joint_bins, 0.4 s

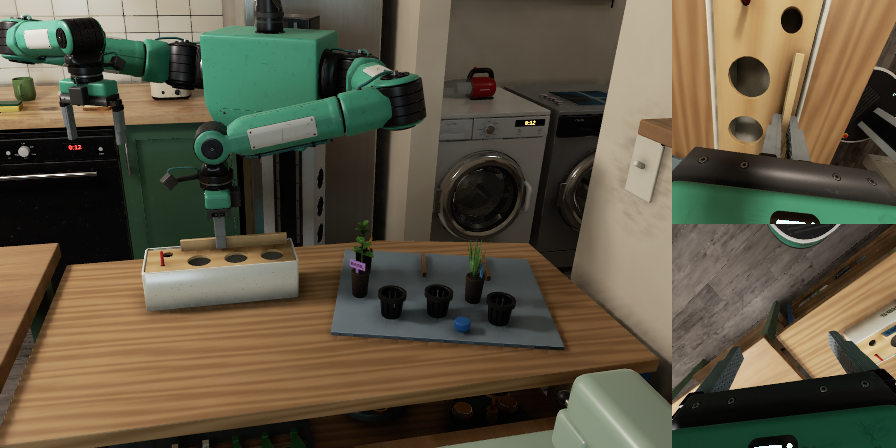R joints 108 50 -92 111 -75 97 -118, 525 -227 270, 0 0 -100, 0 100 0, 110. L joints 96 27 -103 95 -86 79 4, 599 91 99, 0 1 -100, -89 -46 0, 8. Torso joints 647. Base. Camera 1609 607 643, -88 -24 -41, -27 96 2

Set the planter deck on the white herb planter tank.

128 128 128 128 128 128 128 255 128 129 128 128 128 128 128 110 128 128 128 128
